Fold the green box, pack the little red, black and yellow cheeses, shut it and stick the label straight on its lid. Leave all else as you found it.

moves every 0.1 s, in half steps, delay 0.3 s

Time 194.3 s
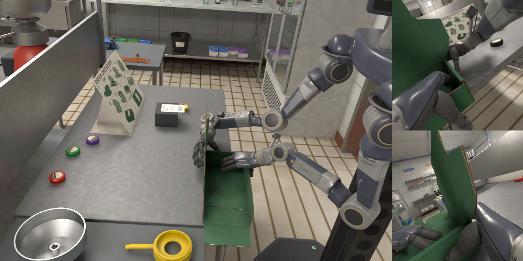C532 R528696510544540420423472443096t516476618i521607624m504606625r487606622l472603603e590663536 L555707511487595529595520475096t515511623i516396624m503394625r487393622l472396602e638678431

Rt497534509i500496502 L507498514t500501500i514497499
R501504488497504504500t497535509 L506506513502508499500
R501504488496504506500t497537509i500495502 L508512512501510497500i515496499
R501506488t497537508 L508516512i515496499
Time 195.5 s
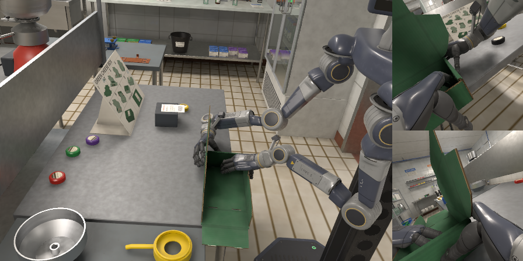C532 R529697510544540419424469443096t518483621i521606624m504606625r487606622l472603603e589662538 L554709509487595529595520477096t515512623i519394624m506393625r488393622l472396602e638678431

R504502507503524496500t491538505 L513502489m497502501
R506498521505534493500t491537505i501494502 L513482473i517503500
R508492530507536492500 L513450469502506495500m497504501
R510490533509538491500t500519502i500498501 L506424463501500493500i507503500
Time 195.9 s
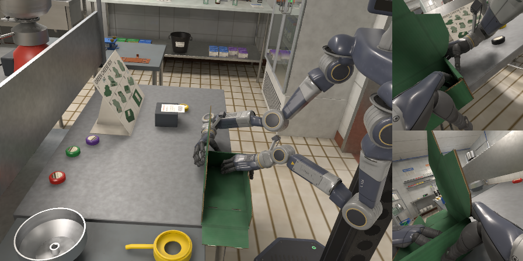C532 R528697512539541418419472448096t513491624i522603625m504606625r487607622l472603603e593665535 L555709508488595529595519476096t515512623i524392623m505391625r488393621l472396602e640678430

R511490535511538495500t502505500i500499500 L492420444502488486500i501501500m501500499
R511492535513534498500t505481499i499504499 L481428427504480480500i490499500
R512492532514534502500t506472497i499506498e560520486 L478434420504478478500i487498500m501499499
R514490529517532503500t505474496 L474444412506478477500i488498500m501499500
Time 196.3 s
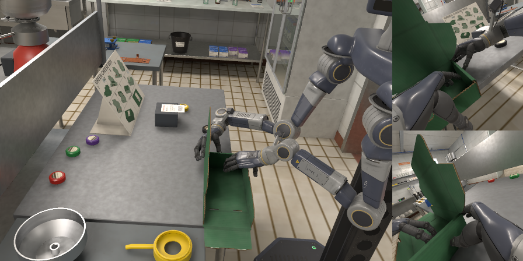C532 R529696519518546413406481470069t509519627i522599626m504606625r487607622l472603603e606672530 L555696498493595530597513480096t515512623i536396624m503395626r488393622l472396602e641678431

R520490521521528498500t503484497 L470460405510480475500i493500500
R522490513525524496500t501493498i500503499 L470476401514484475500i497500500
R525488505528518493500 L470486396518486478500
R528488497530514487500 L469492397520486477500
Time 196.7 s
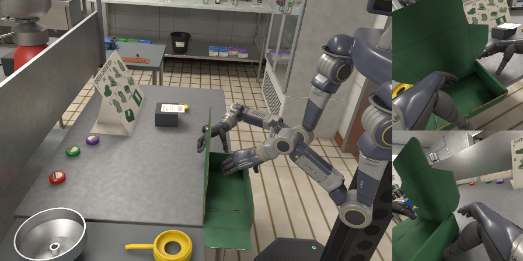C532 R531694525499556417402483489096t515493624i521603625m504606625r487607622l472603603e617675529 L551685482503594534600498494096t515512623i523394624m504394625r488393622l472396602e635678433

R529490495531514487500 L469494397520486477500
R530490496531514487500 L469494397520486477500
R530490496531514487500 L470494396520488477500
R526488494532512488500 L461498408520488477500
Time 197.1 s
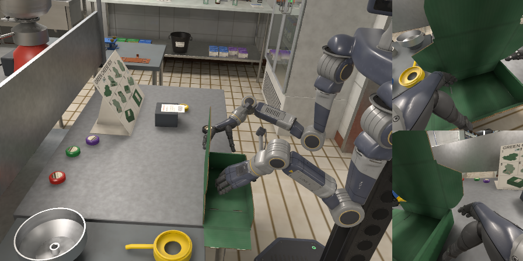C532 R536693527493573432400491500096t515488623i521606624m504606625r487607622l472603603e632678532 L544681460516587548598480504096t515512623i521394624m504394625r488393622l472396602e626678433

R521482487533510490500 L436506440519484475500
R513474482534506492500 L416514466519482475500
R506466472536502496500 L409518474520484477500
R507464456536498496500 L425514479517486480500
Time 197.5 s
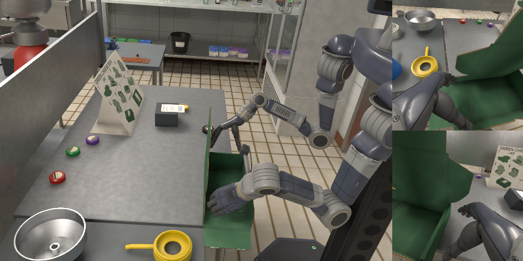C532 R542690526495590456400500510096t515488623i521606624m504606625r487607622l472603603e640678538 L533681438526572565591459509096t515512623i521394624m504394625r488393622l472396602e607673426

R517470431531492496500 L463506489508492489500
R527476411525486496500 L493502499
R534482402521482496500
R533492401518482496500
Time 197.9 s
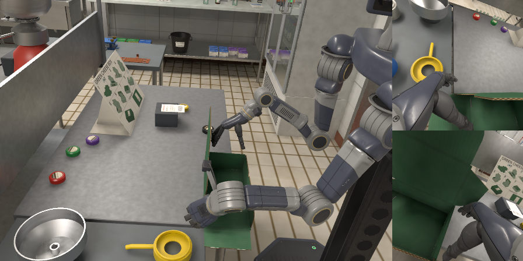C532 R543684519498598478400500510096t515488623i521606624m504606625r487607622l472603603e636678534 L518683434529559575583445511096t515512623i521394624m504394625r488393622l472396602e595667422

R531506402517484494500
R526530418515486495500
R514568457
R505592488502496499500
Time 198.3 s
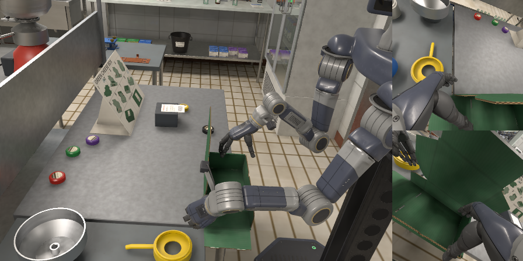C532 R551682495504600496400503496096t515488623i521606624m504606625r487607622l472603603e631677527 L518683434529560575583445512096t515512623i521394624m504394625r488393622l472396602e594666422

R503592501
R502576504
R504554503
R505536502
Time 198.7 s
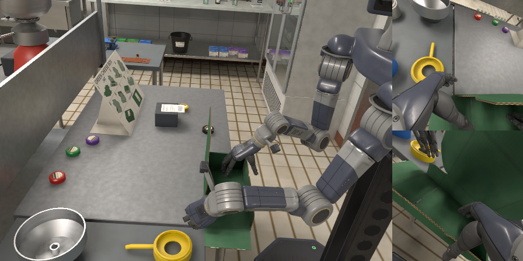C532 R553699489505600500400505492096t515488623i521606624m504606625r487607622l472603603e635678534 L518683434529560575583445512096t515512623i521394624m504394625r488393622l472396602e594666422

R507526501
R508530503m501501501
hold
Rm502500502
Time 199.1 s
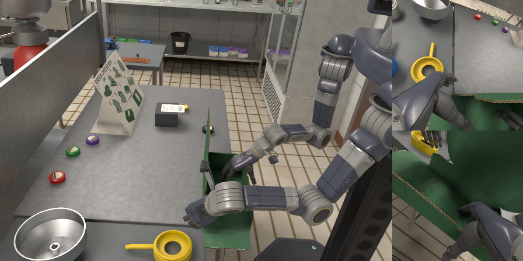C532 R553706489503600499400503492096t515488623i521606624m503606624r487607622l472603603e637678537 L518683434529560575583445512096t515512623i521394624m504394625r488393622l472396602e594666422

R504524504m503500502
Rm503500503
L504506512500498500500
L512524541500496500500
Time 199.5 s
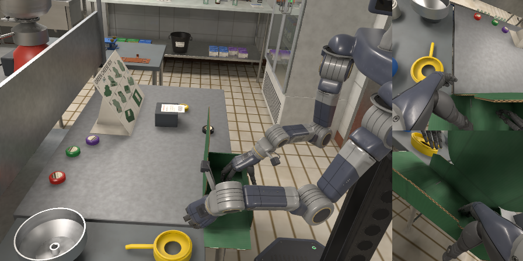C532 R554707489500600499400500492096t515488623i521606624m503607624r487607622l472603603e638678539 L518683434529560575583445512096t515512623i521394624m504394625r488393622l472396602e594666422

Rm503500503 L524534557500494500500
L541524546
L555510529500498500500
L559500520
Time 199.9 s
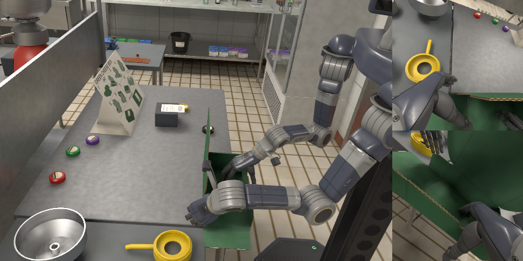C532 R554707489499600499400499492096t515488623i521606624m503607624r487607622l472603603e638678540 L520687440527560575583445514096t515512623i521394624m504394625r488393622l472396602e597668424

L559498520
L556500532500500500500
L549502540496502506500
Rm503500503 L538506544491504518500i500502501
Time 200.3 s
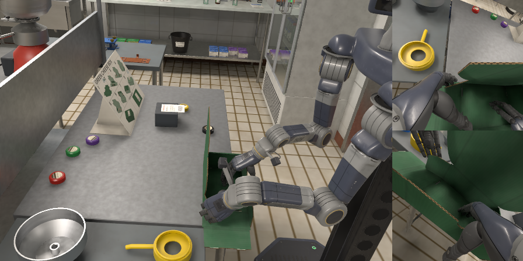C532 R554707489499600499400499492096t515488623i521606624m504606625r487607622l472603603e638678540 L532688447525560576583446515096t515512623i521394624m504393625r487392621l472396602e609674429

L526508547487506524500i499504502
L512504555489506519500
L494502559495502512500
Rm503499501 L473502558i501503501
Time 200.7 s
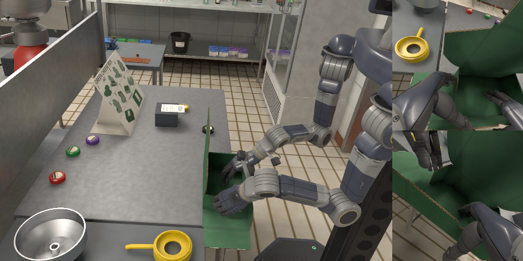C532 R554706489499600499400499493096t515488623i521606624m504606626r487607622l472603603e638678540 L542689456519568571589457517096t515512623i521392623m504393625r488393622l472396602e625678433

L468502547
L480502523
L500500491i502497499
Rm503500502 L521500449i501495498
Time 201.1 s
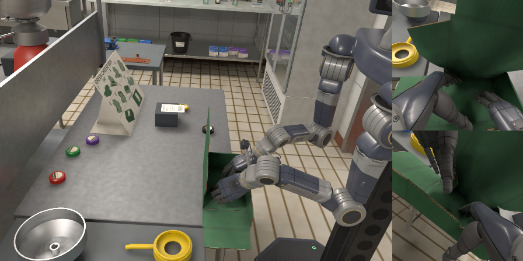C532 R554706489499600499400499493096t515488623i521606624m504607626r487607622l472603603e638678540 L539690468516570569591462517096t515512623i520398626m504393625r488393622l472396602e625678434

L526500418i501494498
L511498405500502500500i501493498
L502496405499504507500i500495498
L519500417498510519500i500498499
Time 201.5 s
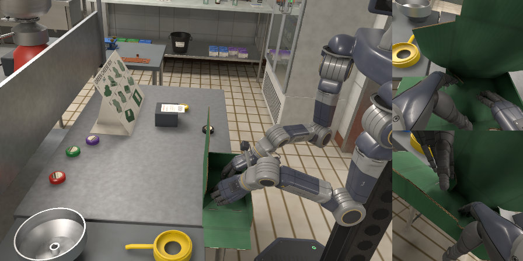C532 R554707489499600499400499492096t515488623i521606624m504607625r487607622l472603603e638678540 L542690459516570569591463517096t515512623i521398626m504393625r488393622l472396602e628678434

Rm503499501 L542504428498514528500i499500500
L551504432500514531500
L557504440498512528500
L572506457498510519500
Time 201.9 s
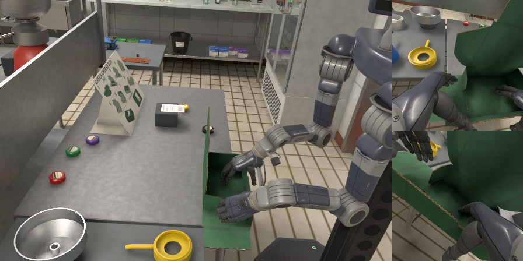C532 R554706489499600499400499493096t515488623i521606624m504606625r487607622l472603603e638678540 L547689440511573568596475511096t515512623i522394624m504394625r488393622l472396602e631678435

L589508476500506509500
L595508488
L589514507
Rm503499503 L569526539e574472555
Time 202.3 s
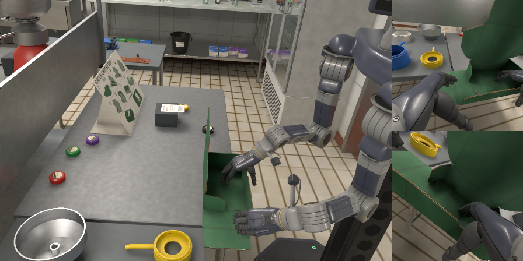C532 R554707489499600499400499493096t515488623i521606624m504607625r487607622l472603603e638678540 L563690430504574567599491505096t515512623i521394624m504394625r488393622l472396602e643678441

L546528551
Rm503498503 L519516533
hold
L495502498500500500500
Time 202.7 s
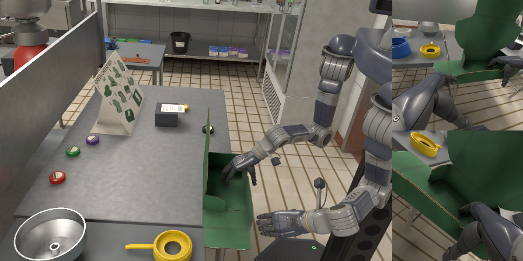C532 R554707489499600499400499493096t515488623i521606624m504607625r487607622l472603603e638678540 L578694435504574567599491505096t515512623i521394624m504394625r488393622l472396602e655674449

L496502497
Rm503498502
L493504508
R501526502 L478510527500502500500
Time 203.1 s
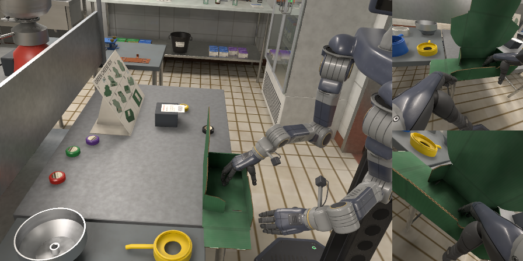C532 R554706489499600499400499493096t515488623i521606624m504607625r487607622l472603603e638678540 L579695438504574567599491505096t515512623i521394624m504394625r488393622l472396602e659671452

R498526501 L463512534498502501500
R498526501 L449506519496504502500
L440502505497506504500
L439500513496508504500
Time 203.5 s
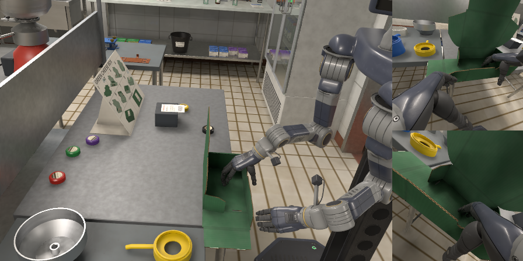C532 R553706489499600499400499493096t515488623i521606624m504606625r487607622l472603603e638678540 L577697442504574567600491504096t515512623i521394624m504394625r488393622l472396602e660671452

R501526502 L448502526496510504500
L460502540495510507500
L475504548494508510500i501497499
Rm502501501 L494504555495510512500i501497499
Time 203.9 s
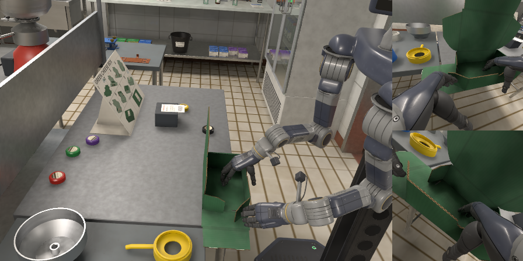C532 R553706489499600499400499493096t515488623i521606624m504605626r487607622l472603603e638678539 L564697446506577564600494497096t515512623i520396625m504394625r488393622l472396602e653675445

L513506556496510513500
L530508550496508515500
L534508537497508513500i502500500
Rm503502502 L520506517
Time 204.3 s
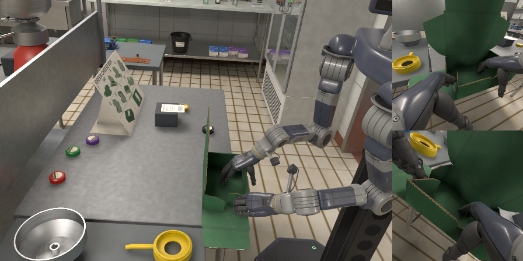C532 R553706489499600499400499493096t515488623i521606624m504605625r487607622l472603603e638678539 L562698455504579561600501491096t515512623i520393624m504394625r488393622l472396602e655675444

L495502494501500497500i501502501
L465496462503492487500
L453490434504488482500i500502501
L470488417507488483500
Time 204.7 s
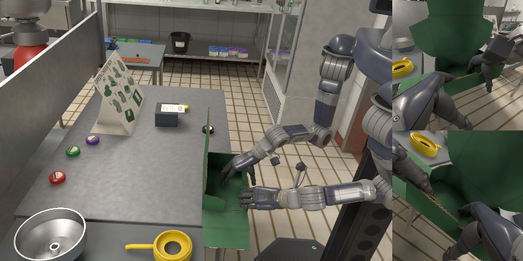C532 R553707489499600499400499492096t515488623i521606624m504606625r487607622l472603603e638678539 L566699461502580559599507488096t515512623i522392623m504394625r488393622l472396602e664671446

L484490414510492493500i499501500
Rm502503501 L479492419515496508500
L470496423519500520500
L467498425521500525500
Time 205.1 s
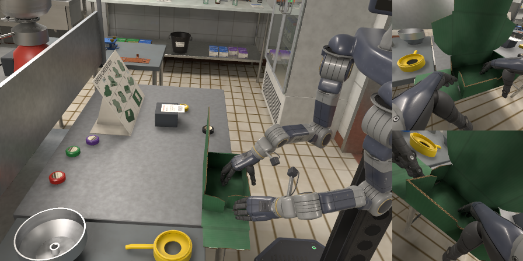C532 R553706489499600499400499493096t515488623i521606624m504605625r487607622l472603603e638678539 L560696444505577564600498496096t515512623i522394624m504394625r488393622l472396602e649676443

L465498426522500527500
Rm503503502 L465498426521500525500
L467500429521500525500
L468506436518500527500
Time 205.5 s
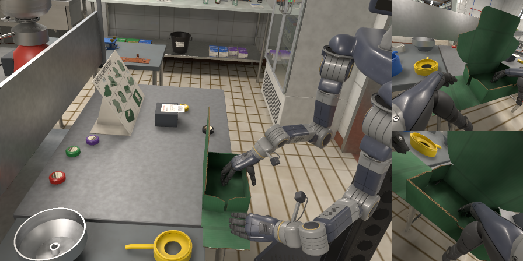C532 R553707489499600499400499492096t515488623i521606624m504606625r487607622l472603603e638678539 L553695428492565576599516497096t515512623i521395624m504394625r488393622l472396602e637678439

Rm503504501 L469514442511498530500
L474526453503498532500
L478542469498498532500
L479560488498498528500
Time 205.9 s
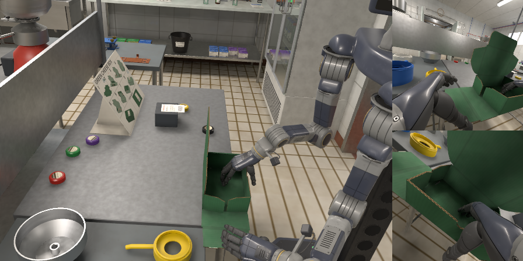C532 R553706489499600499400499493096t515488623i521606624m504605626r487607622l472603603e638678539 L546695413479551583593538500096t515512623i521395624m504394625r488393622l472396602e625678430

Rm503504501 L483562502498500519500
L491536504498500510500
Rm503505501
L498502501
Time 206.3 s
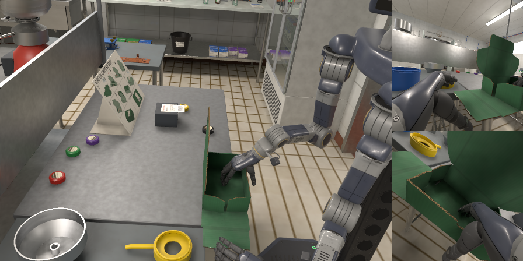C532 R553706489499600499400499493096t515488623i521606624m504606625r487607622l472603603e638678539 L542704409468546583583555501096t515512623i521394624m504394625r488393622l472396602e619677426

hold
hold
L495504530
L495504556
Rm503506500 L496486547499496498500
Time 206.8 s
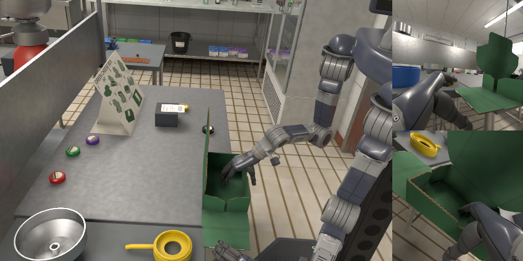C532 R553706489499600499400499493096t515488623i521606624m504606625r487607622l472603603e638678539 L541707409467546582582557501096t515512623i521394624m504394625r488393622l472396602e618676424

L497462526502492499500
L498448510503488501500
L499442503504486498500
L494438510504486491500
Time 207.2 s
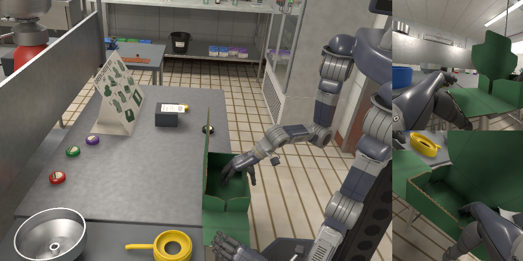C532 R553707489499600499400499493096t515488623i521606624m504606625r487607622l472603603e638678539 L541703418465546582582557503096t515512623i521394624m504394625r488393622l472396602e625678432

L487436524505486484500t501500500
L479444535506488477500
Rm503505501 L471456541508492471500
Rm503505502 L464468545509498469500t502498501
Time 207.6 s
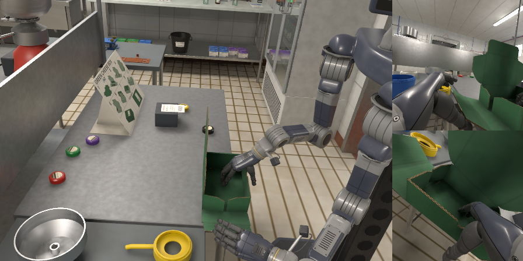C532 R553707489499600499400499493096t515488623i521606624m504607625r487607622l472603603e638678539 L540689421460546579585551513096t514513623i521394624m504394625r488393622l472396602e634678437

Rm503504502 L461480547510502466500
L464494540512502465500
L472506534513502464500
L475510530516504465500t502498501
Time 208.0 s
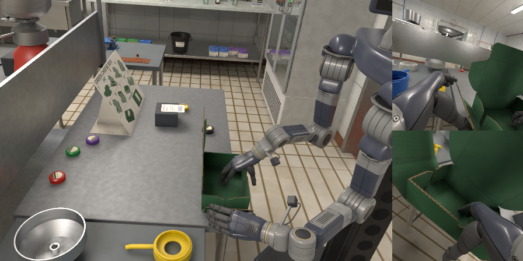C532 R553707489499600499400499493096t515488623i521606624m504607625r487607622l472603603e638678539 L535682429467550580593533518096t514514622i521394624m504394625r488393622l472396602e636678437

L477512530519504466500
L477514530517502467500
L477514530517504467500
L479512529516508470500
